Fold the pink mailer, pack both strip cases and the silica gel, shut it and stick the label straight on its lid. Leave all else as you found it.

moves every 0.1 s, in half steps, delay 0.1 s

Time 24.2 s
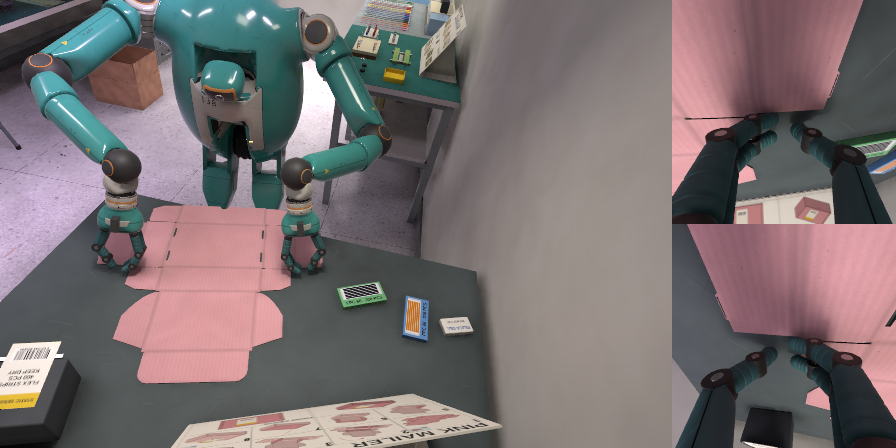C543 R399684397490593464599514507013t500484645i512514647m488514647e353609467 L504685406515593467599487508013t500516646i512488646m488485647e546637481

Li500499500 B478530453
Ri500515503 Li500496501 B476533449
Ri500509502 Li500493502 B476534447
Ri500503501 Li500492503 B477533449
Ri500499501 Li500490503 B479530453
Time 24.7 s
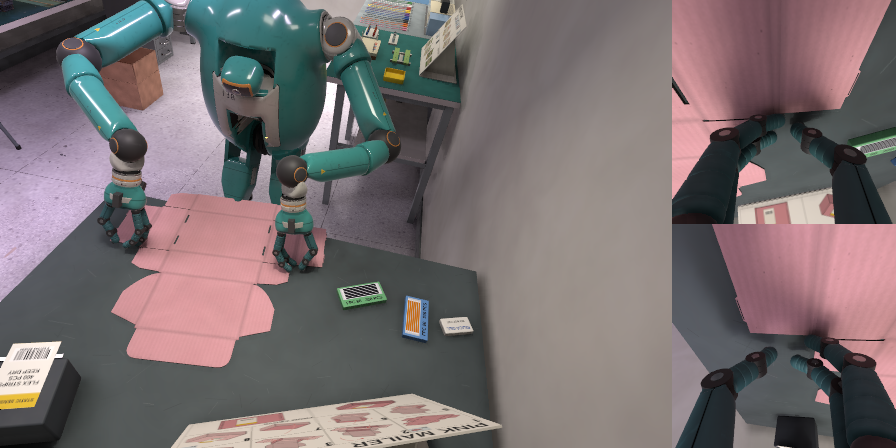C543 R394683417485593465599512490022t500484645i512531650m488514647e358609494 L498686408510593465599486491010t500516646i512493644m488485647e551637474

Ri500496501 Li500489504 B481525460
Ri500494500 Li500487504 B486519469
Ri500495500 Li500486504 B491512481
Ri500495499 Li500486504
Ri500494499 Li500486504
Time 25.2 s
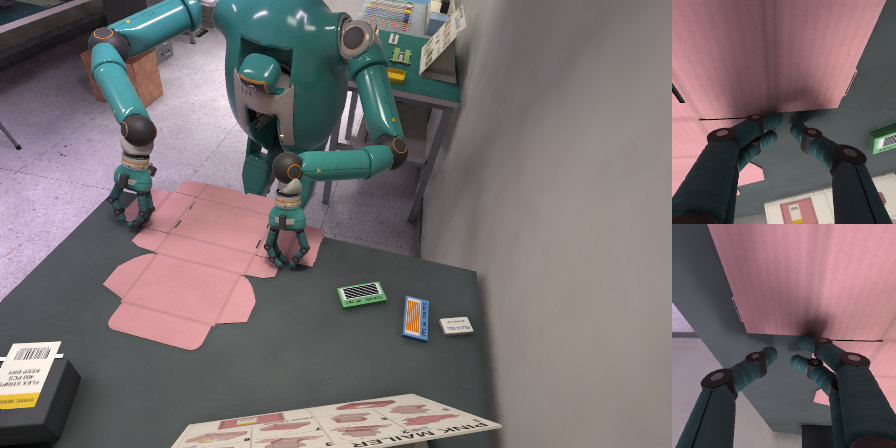C543 R391683432481593468597512477018t500484645i512523649m488514647e365609514 L493686410505593464597486478012t500516646i512490645m488485647e554637468

Ri500494499 Li500486504
Ri500494500 Li500485504
Ri500493500
Ri500493499 Li500484504
Ri500493499
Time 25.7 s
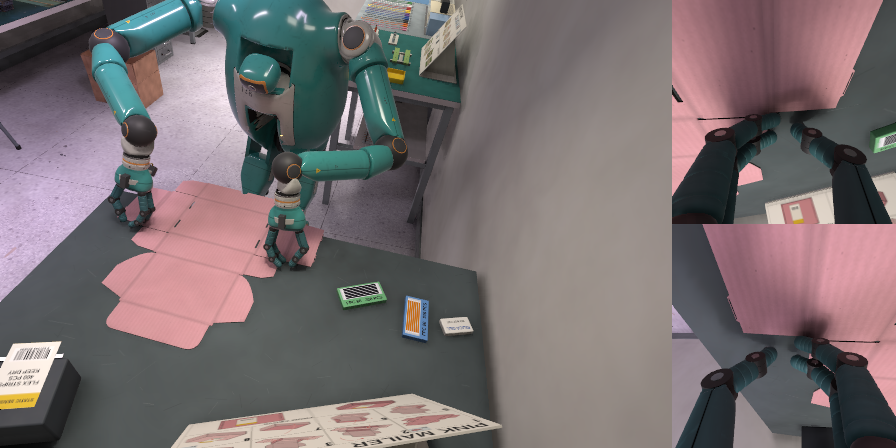C543 R392683433481593468597512477016t500484645i512519648m488514647e366609513 L493686410505593464596486478013t500516646i512488645m488485647e554637468

Ri500493499 Li500484505
Ri500494499
hold
R499500498500500500500 L497502499i500485504
R499494498 L499496498t500505500i500479504m500495500
